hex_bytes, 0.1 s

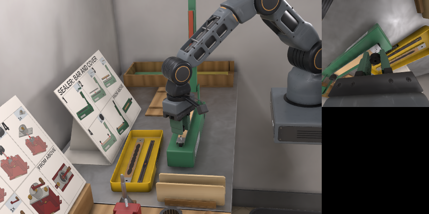R 17 582 1091, 1 100 0, -63 1 -78, 24. Base. Camera 1559, -3 42 91, 100 8 0

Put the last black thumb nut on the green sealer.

800801814800800800FF0800800800
